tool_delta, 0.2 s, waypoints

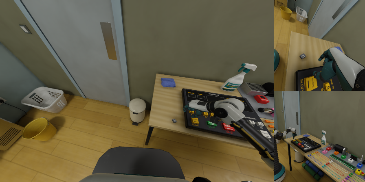R 341 558 300, -3 100 2, -66 -3 75, 26, tips 15 18 124, 15 75 125, 6 43 74, -10 40 66, -22 39 60. Base. Camera 650, 0 75 67, 100 0 0

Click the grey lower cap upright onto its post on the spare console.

R532520502501499524501t500499501i500501500m500500500r500500500l500501500 B500500500
